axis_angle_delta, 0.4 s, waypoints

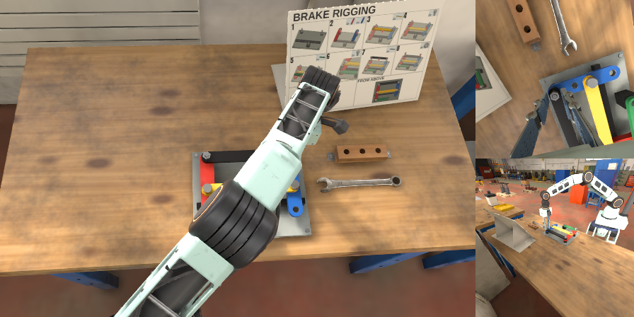R 442 -497 933, 0 0 -100, -97 24 0, 31. Base. Camera 76 -222 1812, 38 -14 -91, -23 -97 5

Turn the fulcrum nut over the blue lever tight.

position: 0.0 0.1 -0.1; rotation: -0.02 0.04 1.00 1.7; gripper: 0.0
base: 0.0 0.0 0.0
